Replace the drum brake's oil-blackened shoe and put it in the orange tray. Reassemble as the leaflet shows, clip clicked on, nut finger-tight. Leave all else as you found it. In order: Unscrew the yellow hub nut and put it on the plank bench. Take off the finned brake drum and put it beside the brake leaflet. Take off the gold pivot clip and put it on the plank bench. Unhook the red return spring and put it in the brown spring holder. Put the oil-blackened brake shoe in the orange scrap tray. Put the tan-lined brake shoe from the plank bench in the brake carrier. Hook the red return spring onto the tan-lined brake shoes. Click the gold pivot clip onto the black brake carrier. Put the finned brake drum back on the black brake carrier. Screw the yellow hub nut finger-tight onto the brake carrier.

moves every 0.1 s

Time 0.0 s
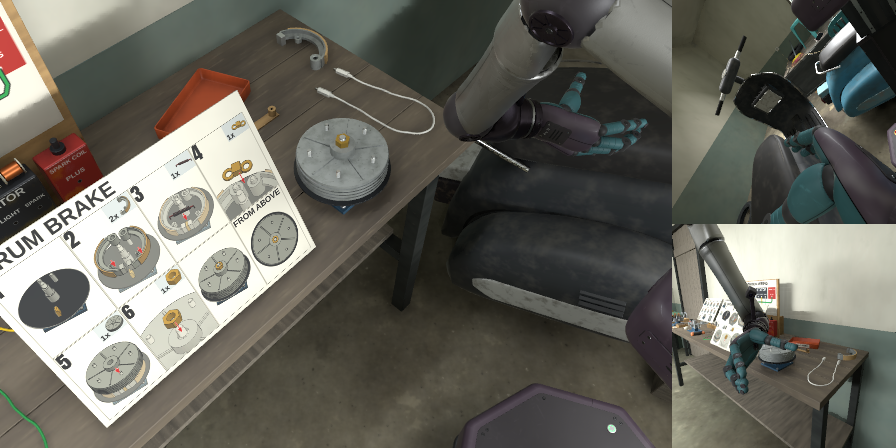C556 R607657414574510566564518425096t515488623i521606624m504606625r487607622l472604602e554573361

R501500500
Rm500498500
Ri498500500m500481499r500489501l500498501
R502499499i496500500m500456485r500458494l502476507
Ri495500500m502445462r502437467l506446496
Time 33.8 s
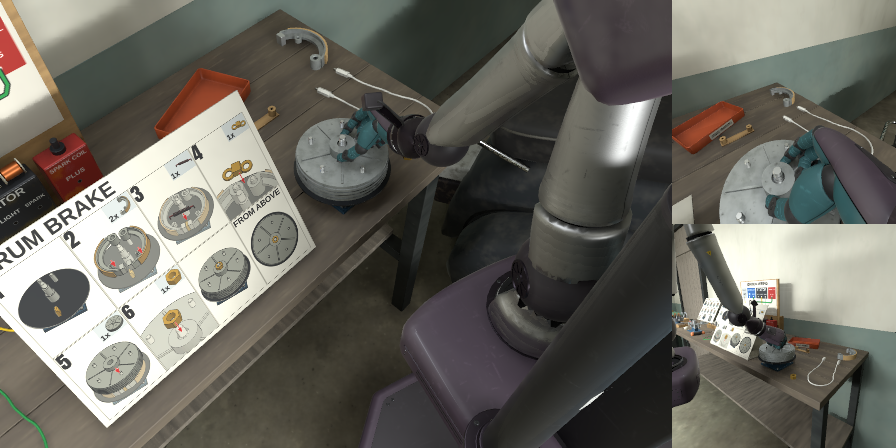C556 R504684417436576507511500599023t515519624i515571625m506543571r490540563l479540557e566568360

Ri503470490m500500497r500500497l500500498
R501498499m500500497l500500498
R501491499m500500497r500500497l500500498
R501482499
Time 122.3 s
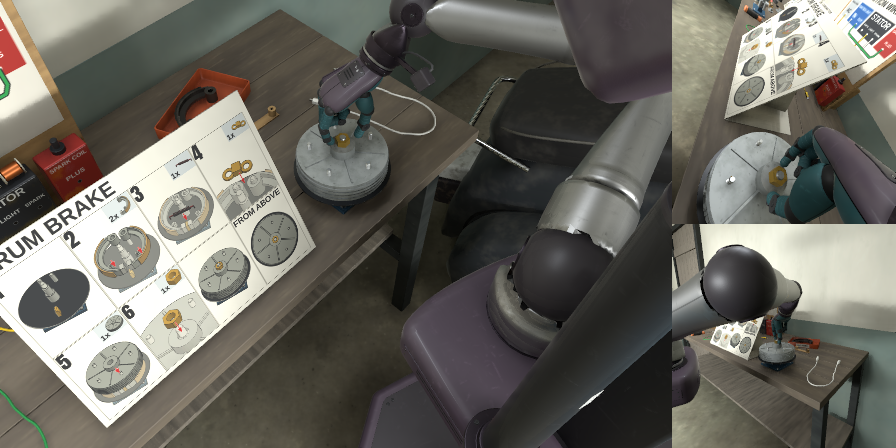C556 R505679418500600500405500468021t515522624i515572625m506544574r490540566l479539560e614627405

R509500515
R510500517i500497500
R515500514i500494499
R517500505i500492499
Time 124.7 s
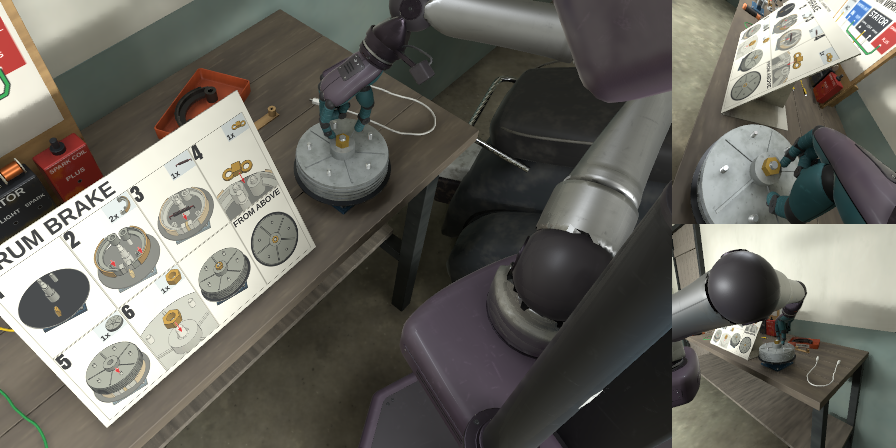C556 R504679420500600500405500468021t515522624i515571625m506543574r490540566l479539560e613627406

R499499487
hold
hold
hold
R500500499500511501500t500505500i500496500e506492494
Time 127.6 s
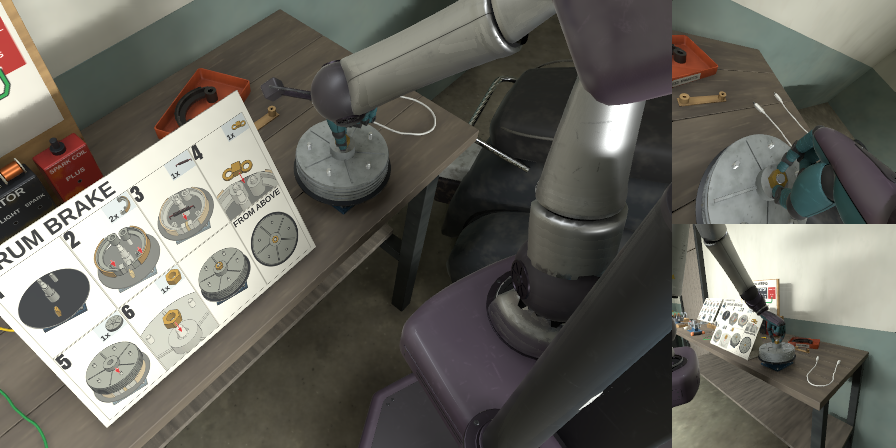C556 R503680417499600501524500597007t512532624i517562625m506545563r490541557l478541551e564571367

R500499499500534500500
R501499499499528500500t511528489i505474489r500501499
R501499499499518499500
R501499499499508499500
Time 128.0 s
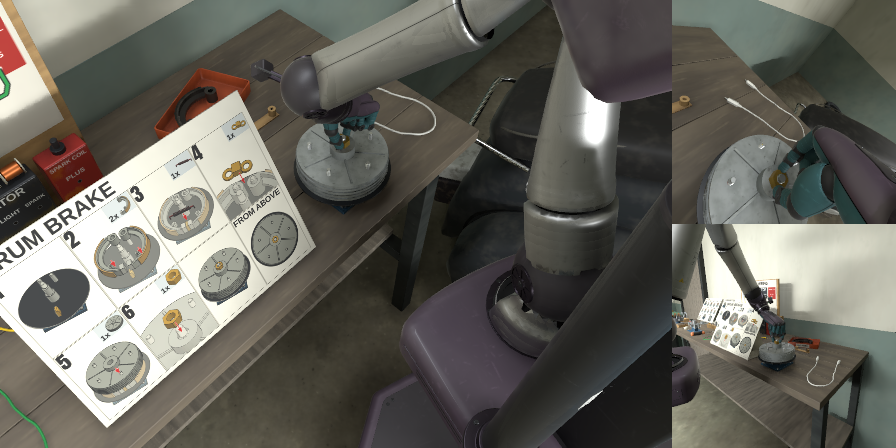C556 R503680417499600501554500584007t511532624i515562625m506545563r490542556l478541551e559574373

hold
hold
Rt513528488
hold
R501498499500504500500
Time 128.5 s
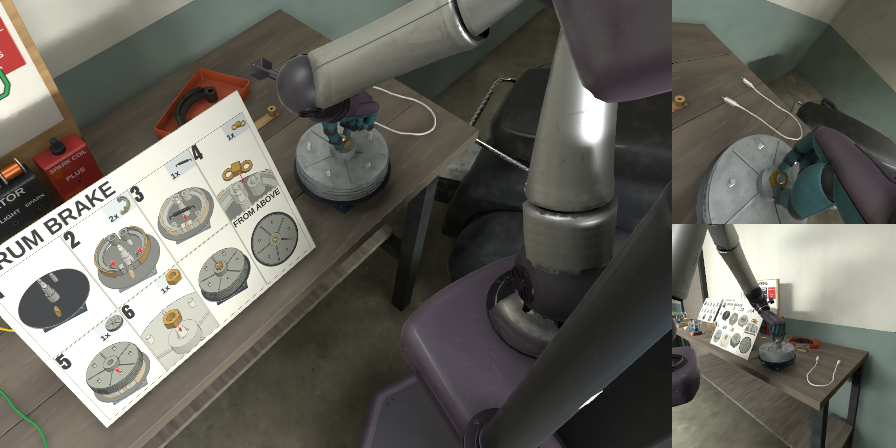C556 R503680417500600500555500583007t511532624i515562625m506545563r490543556l478541551e558574374

R501498499500511500500
R501499499500517500500t514528488i505475489
R501499499500521500500
R501498499500518500500
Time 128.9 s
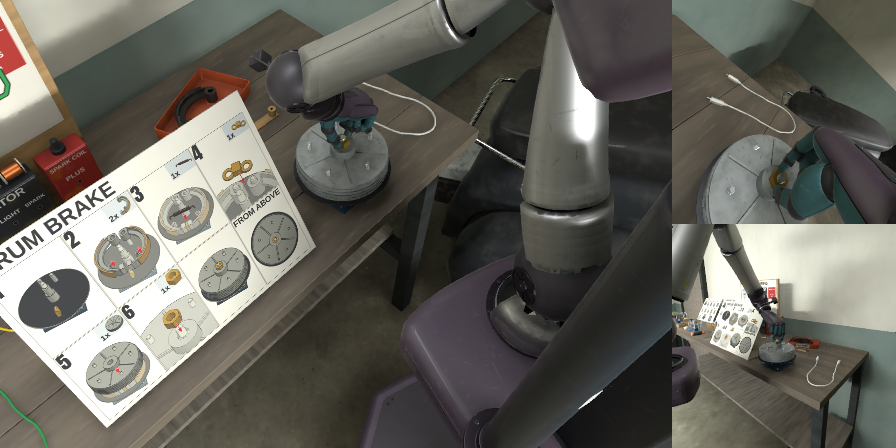C556 R503680417500600501569500573007t511532624i515562625m506545563r490543556l478541551e555576376

R501498499500512500500
hold
Rt516529488
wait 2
R501499499500500500500t509515496i501487496
Rt499500500i499500500
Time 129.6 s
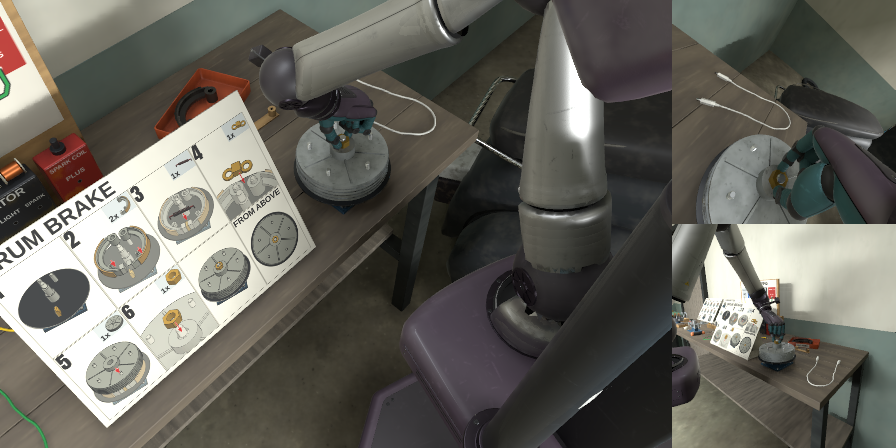C556 R503680417500600501573499568007t510531624i516563625m506545563r490543556l478541551e554577377

Rt500498500i499502500
R501497499t501496500i500504500
R501492499499500501500t503489500i500510500m500500502r500499502l500499502
R502484499500497501500t504478500i500523499m500499507r500498506l501497503e510494492
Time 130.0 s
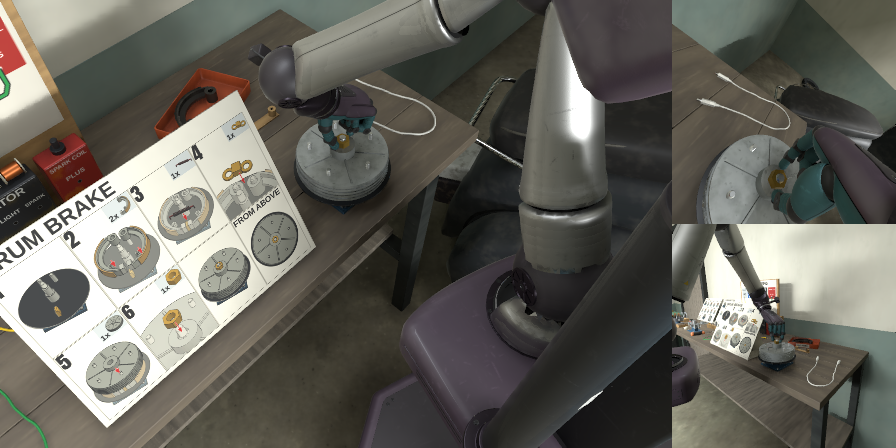C556 R503678417500600500573500568019t511524624i516571626m506545564r490542557l478541552e554576376

R505474496503495505500t503482500i499519499m500498508r500499505l500498505e520485478
R508468493508493509500t502489500i499510499m500499507r500499503
R511465489511493514500t502497500m500500505r500500502l500500502
R512467487514493516500i500498500r500500502l501500502
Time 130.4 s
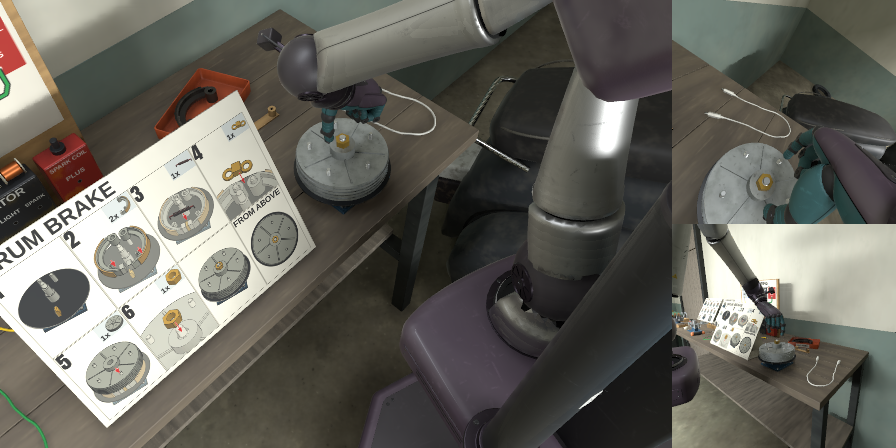C556 R505668415489599509568501573040t514509624i515585625m506543573r490541562l478539556e561570365

R513469487515493517500r500500502
R512471487514494517500m500500501r500500502l501500502
R511476489512495515500r500500502l500500502
R509481492509496511500r500500502
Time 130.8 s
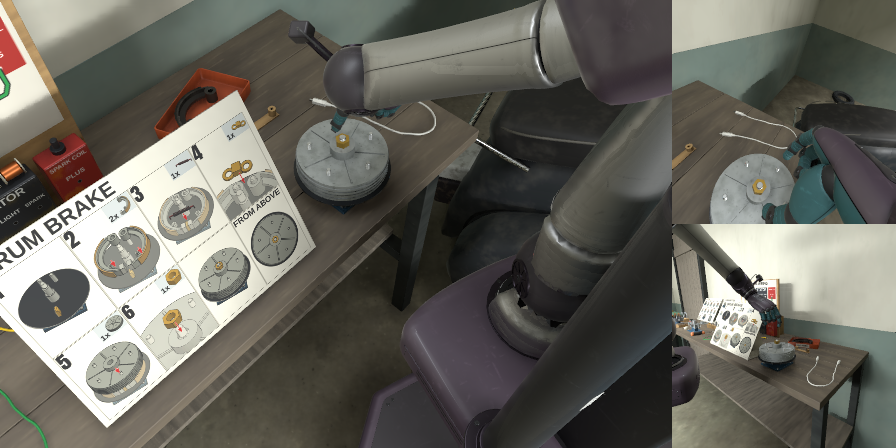C556 R507659412471593523562501578040t515509624i515584625m506543574r490541564l479539559e569564339

R506489495506498507500r500500502
Rl500500501
hold
hold
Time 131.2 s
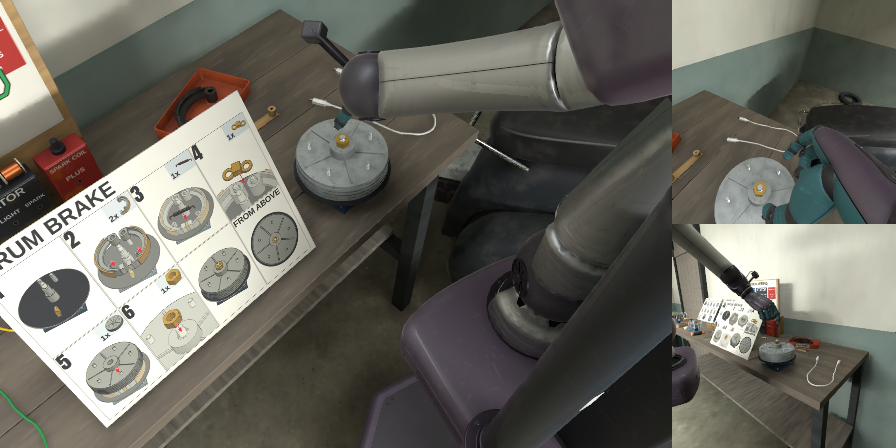C556 R508657411466591526562500579040t515509624i515584625m506543574r490541566l478539560e570564329

hold
R501499500
hold
hold
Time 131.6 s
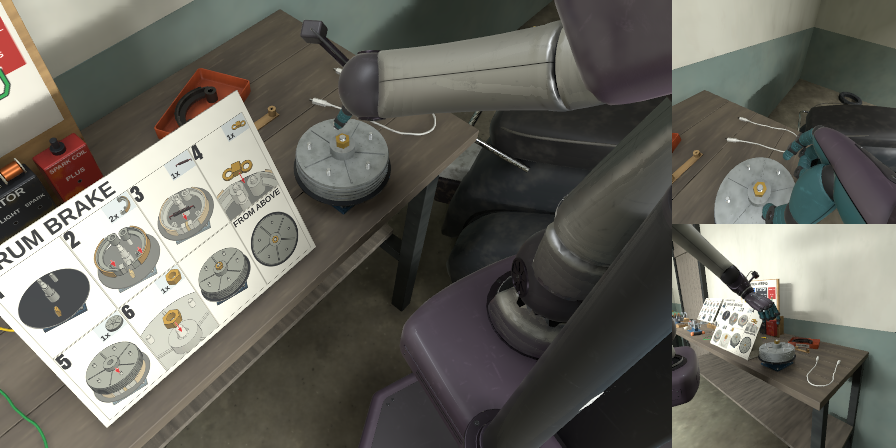C556 R508657411466591526562500579040t515509624i515584625m506543574r490541566l478539560e570564329

hold
hold
hold
hold
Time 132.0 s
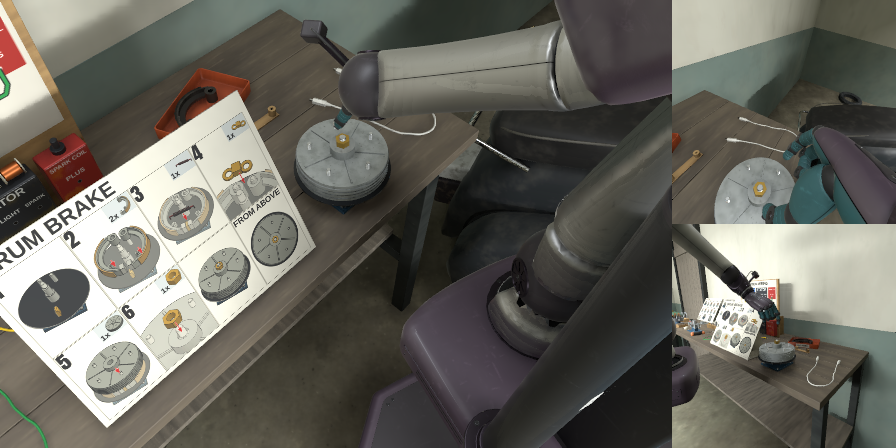C556 R508657411466591526562500579040t515509624i515584625m506543574r490541566l478539560e570564329

done
